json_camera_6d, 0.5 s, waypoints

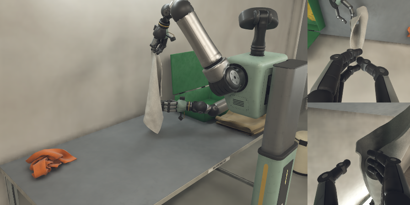R 59 7 1890, -99 -10 14, -17 33 -93, 41, tips 0 -30 145, 23 29 147, 0 29 147, -23 29 147. L 8 -293 1709, -29 78 56, -68 25 -69, 0, tips 0 4 142, 23 -1 143, 0 -14 148, -23 0 143. Base. Camera 814, 2 -94 -34
{"right": {"position": [0.059, 0.007, 1.890], "rotation": [-0.046, 0.937, 0.346, -0.166, 0.334, -0.928], "gripper": 0.041, "thumb": [0.000, -0.030, 0.145], "index": [0.023, 0.029, 0.147], "middle": [0.000, 0.029, 0.147], "ring": [-0.023, 0.029, 0.147]}, "left": {"position": [0.008, -0.293, 1.709], "rotation": [0.677, 0.580, -0.453, -0.678, 0.250, -0.692], "gripper": 0.000, "thumb": [0.000, 0.004, 0.142], "index": [0.023, -0.001, 0.143], "middle": [0.000, -0.014, 0.148], "ring": [-0.023, 0.000, 0.143]}, "base": [0.000, 0.000, 0.000]}

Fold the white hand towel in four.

{"right": {"position": [0.013, 0.005, 1.901], "rotation": [-0.040, 0.940, 0.339, -0.158, 0.329, -0.931], "gripper": 0.032, "thumb": [0.000, -0.025, 0.144], "index": [0.023, 0.024, 0.147], "middle": [0.000, 0.025, 0.146], "ring": [-0.023, 0.026, 0.146]}, "left": {"position": [0.008, -0.293, 1.709], "rotation": [0.676, 0.581, -0.453, -0.678, 0.250, -0.691], "gripper": 0.000, "thumb": [0.000, -0.005, 0.138], "index": [0.023, 0.000, 0.143], "middle": [0.000, 0.000, 0.143], "ring": [-0.023, 0.000, 0.143]}, "base": [0.000, 0.000, 0.000]}
